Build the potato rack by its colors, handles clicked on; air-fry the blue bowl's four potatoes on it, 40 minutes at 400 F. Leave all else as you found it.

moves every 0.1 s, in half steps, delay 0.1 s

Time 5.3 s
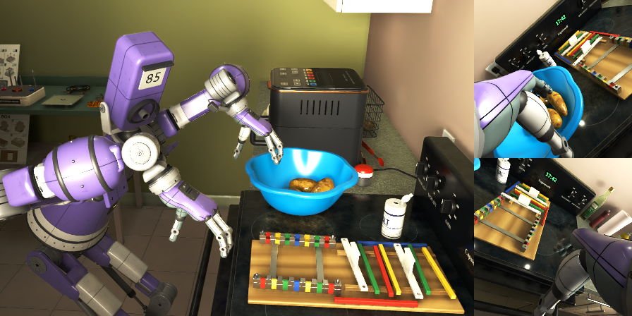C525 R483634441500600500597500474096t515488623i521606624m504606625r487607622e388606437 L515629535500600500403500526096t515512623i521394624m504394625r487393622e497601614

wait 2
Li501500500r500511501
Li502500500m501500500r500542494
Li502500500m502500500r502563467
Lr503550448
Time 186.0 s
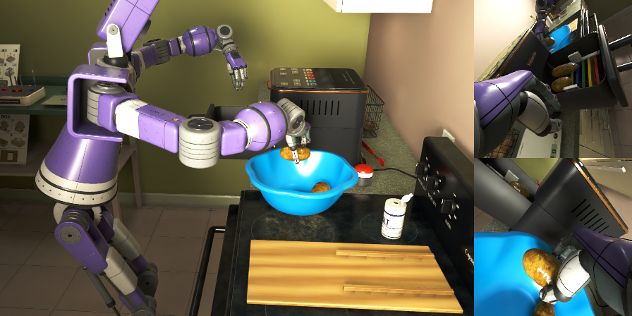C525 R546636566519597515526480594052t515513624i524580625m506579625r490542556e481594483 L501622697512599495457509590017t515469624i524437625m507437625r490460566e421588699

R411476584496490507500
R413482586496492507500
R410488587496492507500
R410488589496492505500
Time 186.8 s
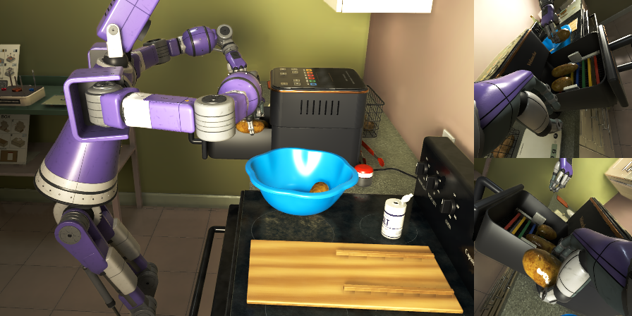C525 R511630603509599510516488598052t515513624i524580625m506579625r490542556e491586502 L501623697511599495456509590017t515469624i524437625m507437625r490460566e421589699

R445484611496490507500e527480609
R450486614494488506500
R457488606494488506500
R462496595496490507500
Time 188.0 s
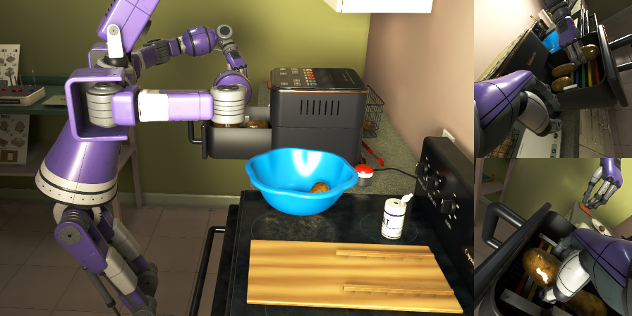C525 R493645635502600506507494600052t515513625i524580625m506578626r489543555e496592534 L501623697511599495456509590017t515469624i524437625m507437625r490460566e421589699

R498526499
R500524500t500511499i500494500m500494499
R500514500t500504500i500498500m500498500
Rt500499500i500501500m500501500
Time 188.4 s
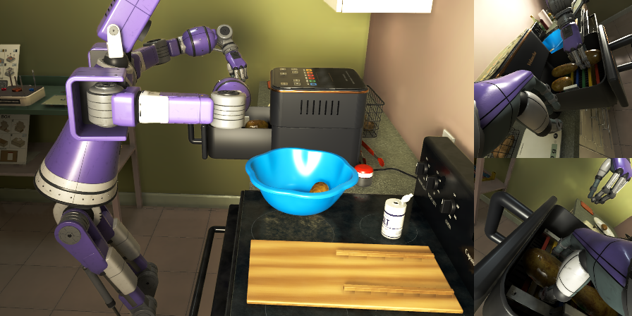C525 R493650635502600506507494600053t515512625i524581626m506579626r489543555e496595534 L501623697511599495456509590017t515469624i524437625m507437625r490460566e421589699

Rt500499500i500501500m500501500
R500500500498500499500t500499500i500502500m500502500
Rt500498500i500502500m500502500
R500500500t500495500i500505500m500507500r500499502
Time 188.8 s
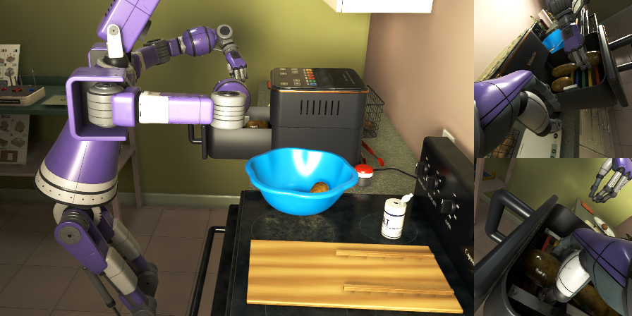C525 R493650635502600505507495600057t515510625i524583625m506581626r489543555e496595535 L501623697511599495456509590017t515469624i524437625m507437625r490460566e421589699

Rt500495500i500505500r500499505
hold
Rr501499505
Rr501499505
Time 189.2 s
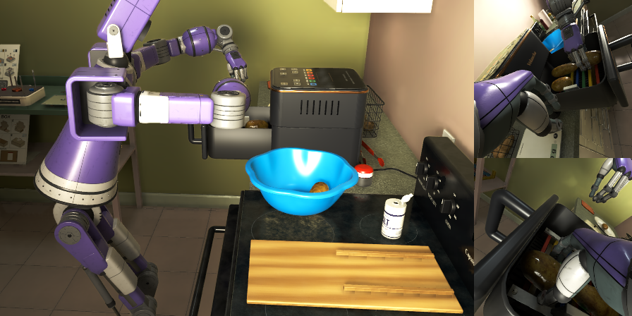C525 R493650635502600505507495600067t515505625i524588625m506587626r490542561e496595535 L501623697511599495456509590017t515469624i524437625m507437625r490460566e421589699

Rr500499504
Rr500499503
Rr500499502
hold
R500496500
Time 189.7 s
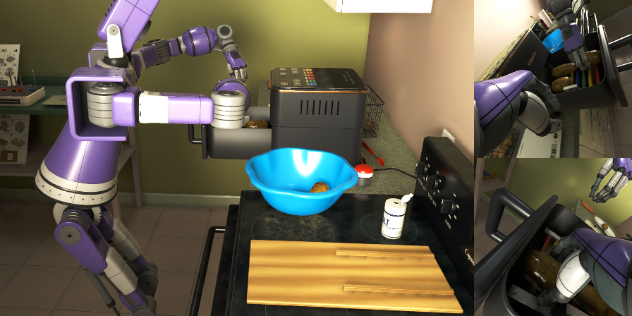C525 R493650635502600505507495600068t515505625i524588625m506587626r490540566e496595535 L501623697511599495456509590017t515469624i524437625m507437625r490460566e421589699

R500482500
R500464500
R500440500e501462496
R501420498e499450496
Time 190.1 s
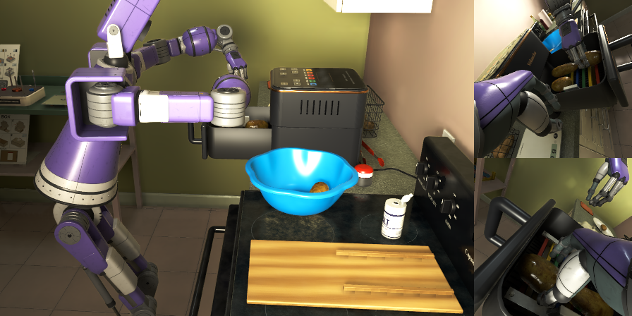C525 R493643635502600505507495600068t515505625i524588625m506587626r490540566e496591534 L501623697511599495456509590017t515469624i524437625m507437625r490460566e421589699

R501408496t500501500e499446496
R500410492500502500500t500500499i500501500m500501500e499450491
R502428480500516500500e498454479
R506448466503532499500t500499500e496456465
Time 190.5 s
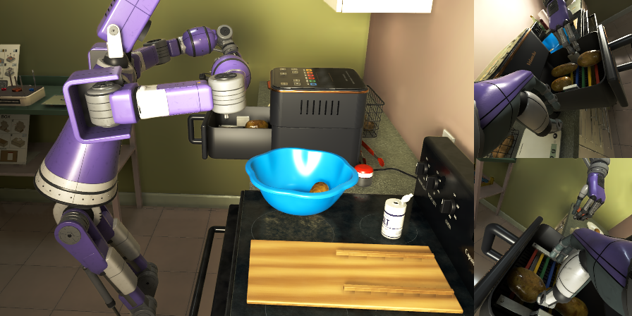C525 R493626633503600505511495599068t515505624i524588625m506588626r490540566e495580532 L501623697511599495457509590017t515469624i524437625m507437625r490460566e421589699

R509464450503548497500
R511470438503556497500
R511472432503560497500
R511472432503560497500
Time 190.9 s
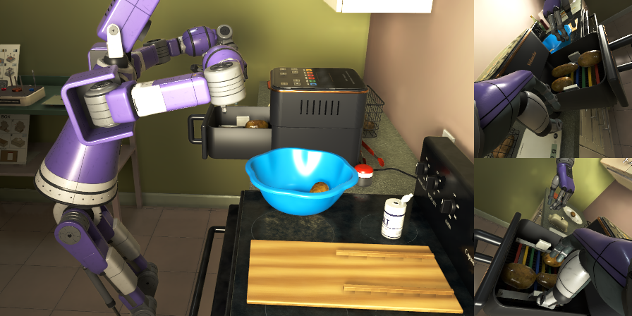C525 R495619621507600506546492588069t515505624i524588625m506588626r490540566e494573522 L501623697511599495457509590017t515469624i524437625m507437625r490460566e421589699

R510472434503558497500
R512472435503560497500
R512474435503558499500e487466481
R511474436503558499500e486462485
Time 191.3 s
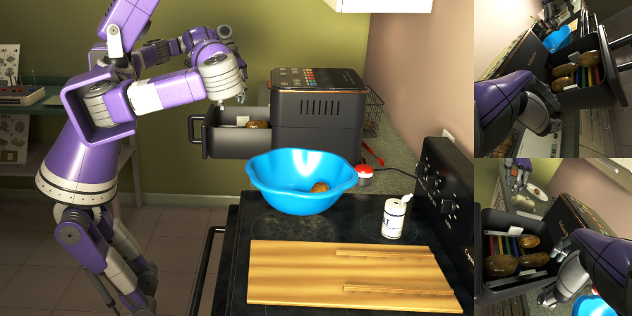C525 R498613608511599505578488562069t515505624i524588625m506588626r490540566e492567516 L501623697511599495456509590017t515469624i524437625m507437625r490460566e421589699

R513476437503558497500e487466488
R517480438501560496500e490472499
R520486441501560498500e492478504
R522488444501558498500e494482506
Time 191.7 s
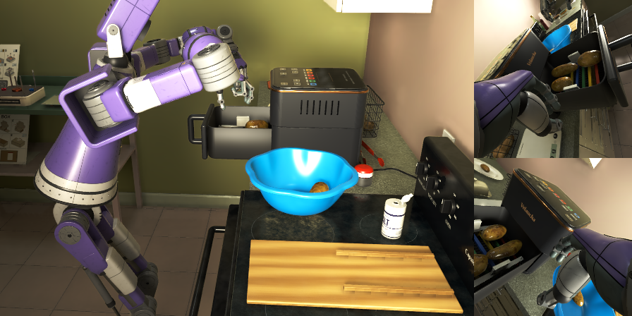C525 R501609594515599501596485525069t515505624i524588625m506588626r490540566e490561515 L501623697511599495456509590017t515469624i524437625m507437625r490460566e421589699

R525490447503558499500e493480502
R531500447503558499500e486466506 Le498500499
R537500447501554496500e478452504
R547508443499550497500e474450502
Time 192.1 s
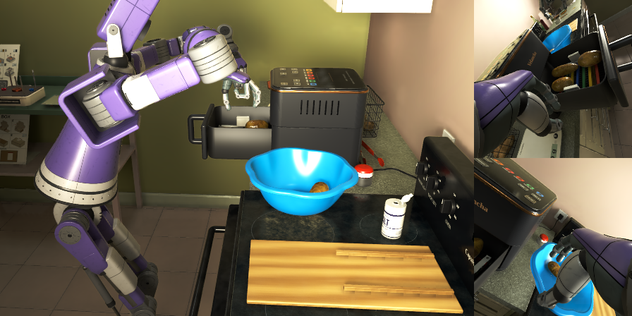C525 R507608583517599497597483485069t515505624i524588625m506588626r490540566e487554515 L501623697511599495456509590017t515469624i524437625m507437625r490460566e421588699

R565518438499544497500e484474491
R583532434499540497500e500506481
R597546438501536498500e514532483
R602554448499534497500e520540496
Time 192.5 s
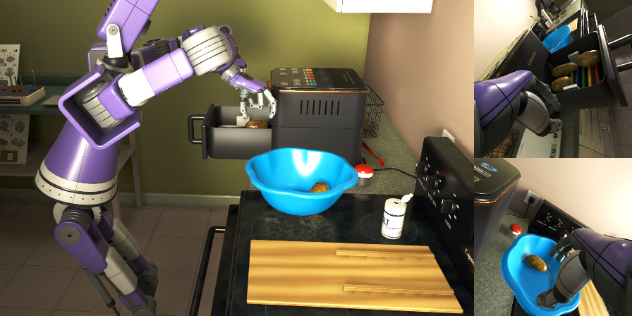C525 R523614570516598492589482457069t515505624i524588625m506588626r490540566e486554512 L501622697512599495456509590017t515469624i524437625m507437625r490460566e421588699

R606564455499532497500e524544510
R602562462499530497500
R604566461499530497500
R599562464499530496500
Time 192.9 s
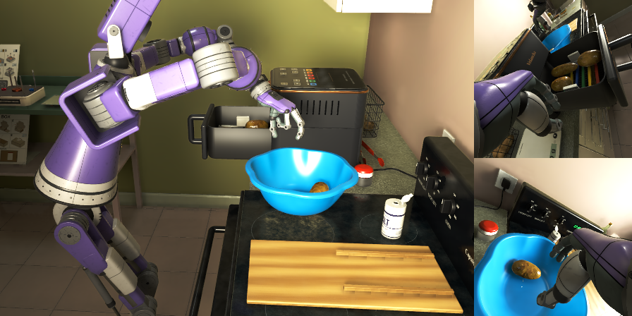C525 R544626561515598488576481438069t515505624i524588625m506588626r490540566e491564515 L501623697512599495457509590017t515469624i524437625m507437625r490460566e421589699

R588572465499526496500
R572578472499520497500
R551584476
R533580483501502498500
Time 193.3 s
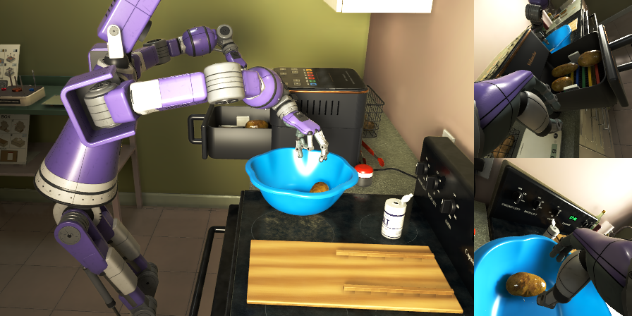C525 R559642554513598484566479428069t515505624i524588625m506588626r490540566e495576521 L501623697511599495456509590017t515469624i524437625m507437625r490460566e421589699

R516568488
R509550492
R503526497
hold
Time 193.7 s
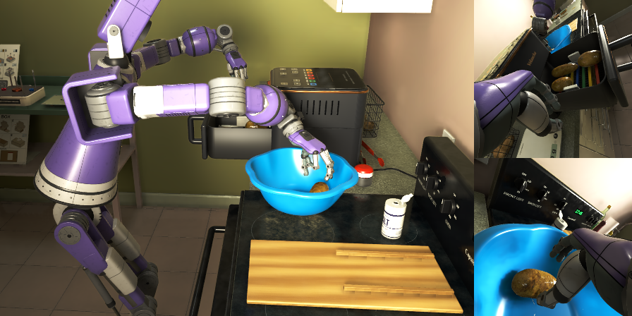C525 R562653552514598485566479428069t515505624i524588625m506588626r490540566e496583522 L501623697511599495456509590017t515469624i524437625m507437625r490460566e421589699

R499500502
hold
R500502500500498500500
R497508497500490500500
R496514492500480500500
